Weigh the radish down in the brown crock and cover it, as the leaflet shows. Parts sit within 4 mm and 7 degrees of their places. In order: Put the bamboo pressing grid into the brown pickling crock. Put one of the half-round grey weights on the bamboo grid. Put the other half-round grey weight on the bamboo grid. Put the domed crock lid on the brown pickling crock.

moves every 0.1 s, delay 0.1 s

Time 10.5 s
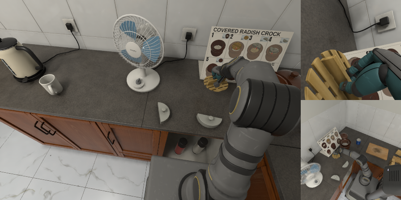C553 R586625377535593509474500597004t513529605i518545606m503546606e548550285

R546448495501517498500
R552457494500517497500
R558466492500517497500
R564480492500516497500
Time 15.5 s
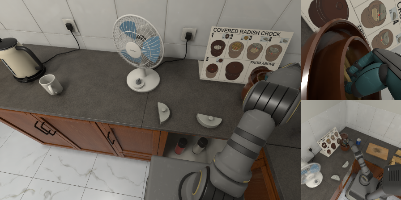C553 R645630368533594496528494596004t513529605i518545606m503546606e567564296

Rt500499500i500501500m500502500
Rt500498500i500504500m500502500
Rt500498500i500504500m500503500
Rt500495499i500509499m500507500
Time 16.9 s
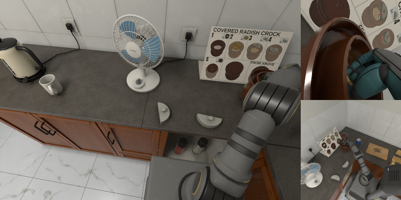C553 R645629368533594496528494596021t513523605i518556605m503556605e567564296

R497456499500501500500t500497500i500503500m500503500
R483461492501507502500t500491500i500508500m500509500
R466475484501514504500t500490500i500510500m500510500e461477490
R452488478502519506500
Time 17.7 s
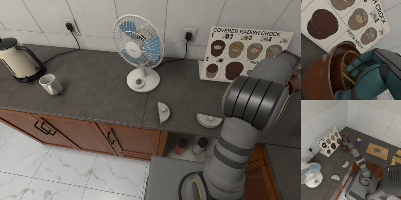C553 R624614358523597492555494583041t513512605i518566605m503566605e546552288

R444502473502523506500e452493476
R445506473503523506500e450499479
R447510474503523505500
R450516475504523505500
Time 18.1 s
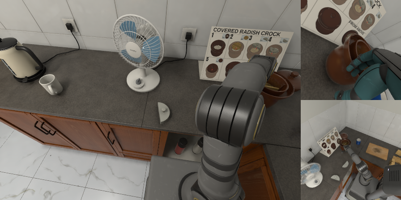C553 R604615349513599491575496566041t513512605i518567605m503566605e530549280

R452521476505523505500
R453527477505523505500
R455531478505522505500
R458534479504522504500
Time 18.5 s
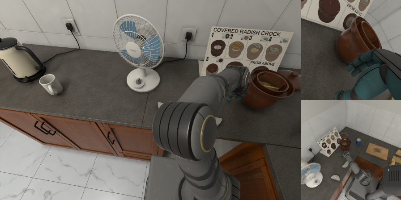C553 R587623341506600495590497543041t513512605i518567605m503566605e512553276

R462534481504520504500
R469529484504517503500
R478522489503512502500
R488512493501507501500
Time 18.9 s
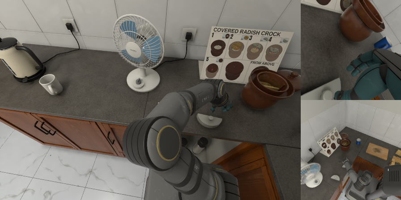C553 R574634335501600499598499521041t513512605i518567605m503566605e499562273

R495506498500503501500
hold
R501500500
hold
R501501500t500503500i500497500m500497500
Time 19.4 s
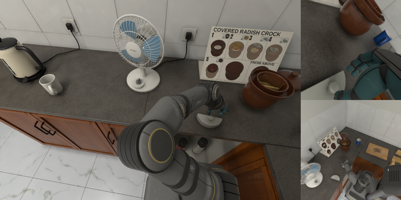C553 R572636334500600500599500517041t513512605i518567605m503566605e496564272

R501507500t500505500i500498500m500499500
R501516500t500509499i499495500m500498500
R501524500t500504500i500496500m500496500
R501528500t500502500i500498500m500498500
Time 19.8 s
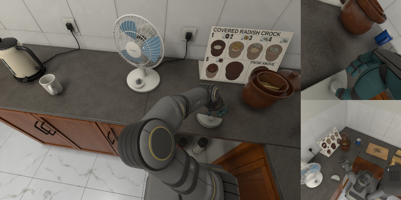C553 R572639334500600500599500517032t513519604i518563605m503564605e496564273

R501527500t501507499i500496500m500497500
R501522500t500501500i500499500m500499500
R501514500t500505499i500496499m500497499
Rt499496500i500501500m500499500
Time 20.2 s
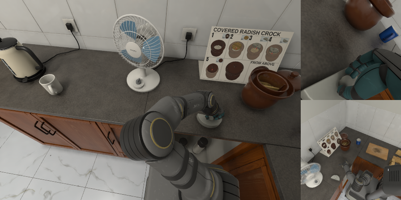C553 R572648333500600500599500517026t513522604i518560605m503561605e497566277

hold
Rt500500501i500500501m500498501
Rt500503500i500497500m500496500
Rt500504500i500496500m500495500
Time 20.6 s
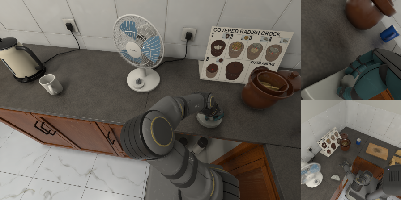C553 R572649333500600500599500517026t513520604i518559605m503559605e497566278

Rt500505500i500495500m500495500
Ri500496500m500495500
Rt500501500i500495500m500495500
Rt500499500i500495500m500495500
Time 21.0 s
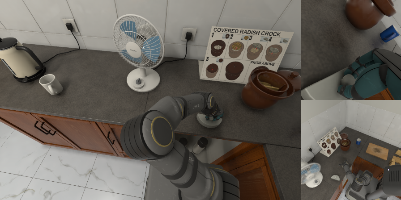C553 R572649333500600500599500517017t513523605i518554605m503553605e497566278

Ri500495500m500495500
Ri500495500m500495500
Ri500495500m500494500
Rt500505499i500498499m500499499
Rt501512497i500495497m500499498
Rt501517495i499492496m500497497
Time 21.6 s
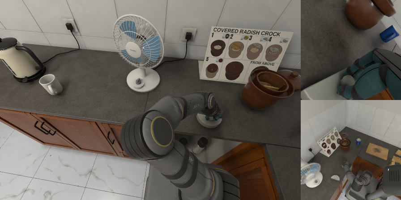C553 R572649333500600500599500517013t513522605i518548606m503547606e497566278

hold
Ri499491497m501495498
hold
Rt502514496
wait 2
R501491500
R502480501
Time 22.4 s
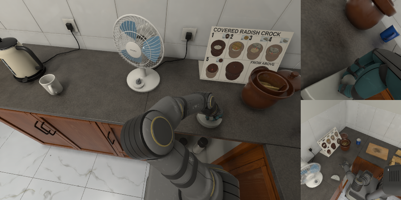C553 R572649333500600500599500517010t513525604i518548605m504547605e497566278

R504465502
R508455504
R516448507
R525445510500499499500
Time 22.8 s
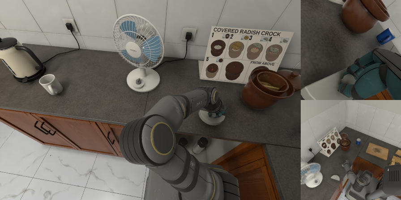C553 R573639334500600500599500517010t513525604i518548605m504548605e497564274

R531443513
R535444514499499498500
R538446515
R542450517499499498500
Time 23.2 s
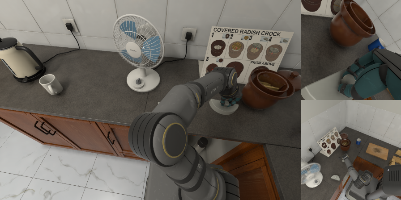C553 R582620338501600500598499518010t513525604i518548605m504548605e503560275

R546455519500499498500
R551462520500499498500
R555473522500499498500
R559483524500499498500
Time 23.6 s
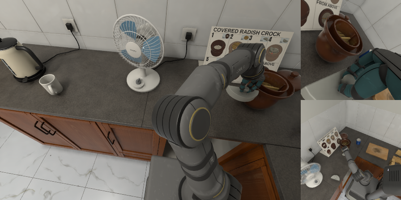C553 R597605344503600498598498519010t513525604i518548605m504548605e514555283

R561492525500499498500
R562497526500499498500
R562499526500499498500
R562500526501499498500
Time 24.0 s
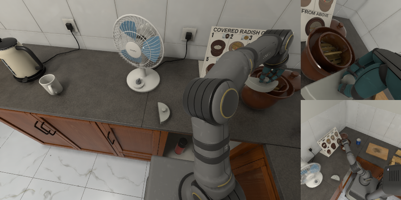C553 R618600352505600497598496520010t513525604i518548605m504548605e531557294

R559503524501499498500
R554507522501499498500
R538514515
R521518509
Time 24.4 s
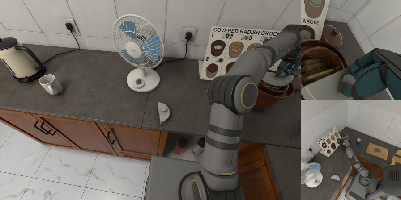C553 R638601360507600497598494521010t513525604i518548605m504548605e550566304

R507515504
hold
hold
R500500500
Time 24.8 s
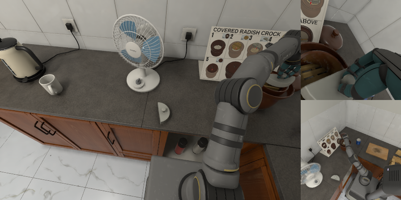C553 R644606362507600498598493521010t513525604i518548605m504548605e555570306

hold
R500499500500499500500
R499500499500498500500t500514496
R499502498500497499500
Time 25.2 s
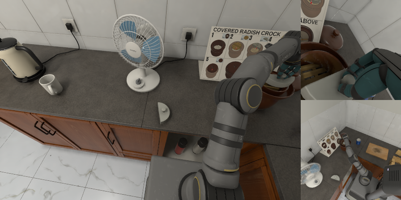C553 R644606362507600498597493522010t513525604i518548605m504548605e554570306

R498503498500497499500
R498504498500497499500
R498504499
R498506500
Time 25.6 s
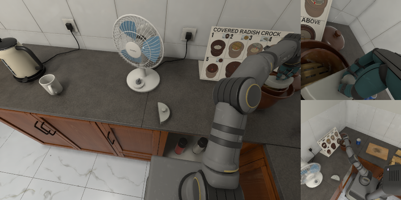C553 R643608362509600498597492525010t513525604i518548605m504548605e553568306

R498507500
R498508500500501500500
R498506499500505501500
R498504499500510502500
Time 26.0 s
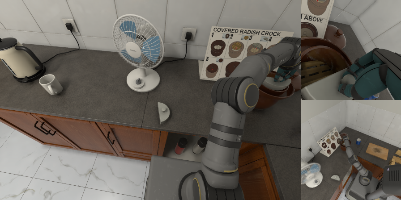C553 R643611362509600498597492525010t513525604i518548605m504548605e552568306

R500504498501508504500
R503505498502504506500
R503503498
R502501499501500503500
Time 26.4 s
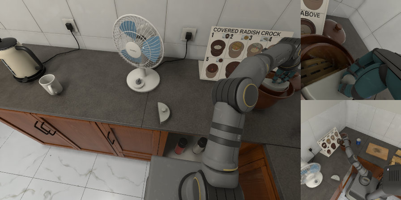C553 R643613361503600499599497517010t513525604i518548605m504548605e553570307

hold
hold
hold
R501505500500498501500
R501511500
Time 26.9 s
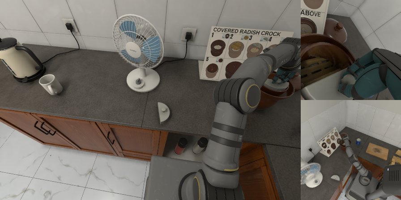C553 R643613361502600499599498517010t513525604i518548605m504548605e554570307

R501517500500497501500e498504503
R501519500
R501520499
R501518499
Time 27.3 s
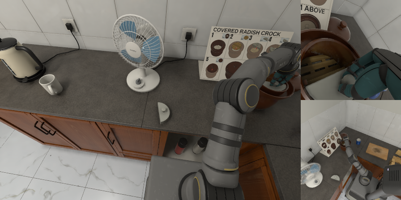C553 R643618361501600500598499520010t513525604i518548605m504548605e554571308

R500514500
R499511500t500510497i500493497m500496498
Rt500503499i500498499m500499499
Rt500499500i500501500m500501500
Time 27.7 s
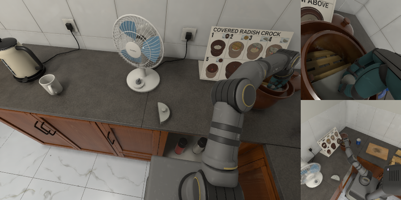C553 R643624361501600499598499520010t513525604i518548605m504548605e554573309

Rt500499500i499501500m500501500
Rt500498500i500502500m500502500
Rt500498500i500502500m500502500
Rt500494500i500507500m500508500
Rt500492500i500511500m500511500
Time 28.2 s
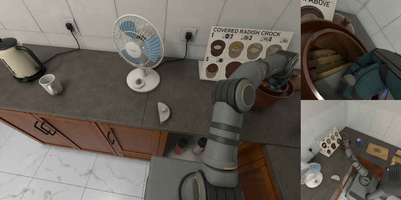C553 R643625361501600500598499520017t513522604i518552605m504551605e553573309

Rt500496500i500508500m500508500
Rt500500501
Rt500502500
Ri500499500
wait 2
R500490500
